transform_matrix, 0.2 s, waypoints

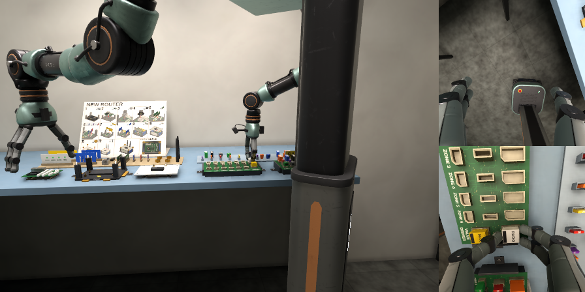R 225 -398 46, 2 0 -100, 55 -83 1, 26, tips 0 -24 145, 12 20 146, -12 20 146. L 545 237 156, 0 0 -100, 0 -100 0, 126, tips 0 75 145, 12 -74 147, -12 -74 147. Base. Camera -186 606 334, 48 -85 -21, -87 -49 -1
right matrix: 0.834 0.551 0.021 0.225 0.551 -0.835 -0.003 -0.398 0.016 0.014 -1.000 0.046; gripper: 0.026; thumb: 0.000 -0.024 0.145; index: 0.012 0.020 0.146; middle: -0.012 0.020 0.146
left matrix: 1.000 0.000 -0.002 0.545 0.000 -1.000 0.002 0.237 -0.002 -0.002 -1.000 0.156; gripper: 0.126; thumb: 0.000 0.075 0.145; index: 0.012 -0.074 0.147; middle: -0.012 -0.074 0.147
base: 0.000 0.000 0.000

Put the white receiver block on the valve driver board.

right matrix: 0.832 0.555 0.021 0.225 0.555 -0.832 -0.003 -0.398 0.016 0.014 -1.000 0.062; thumb: 0.000 -0.021 0.145; index: 0.012 0.019 0.146; middle: -0.012 0.019 0.146
left matrix: 1.000 0.000 -0.003 0.545 0.000 -1.000 0.001 0.237 -0.003 -0.001 -1.000 0.155
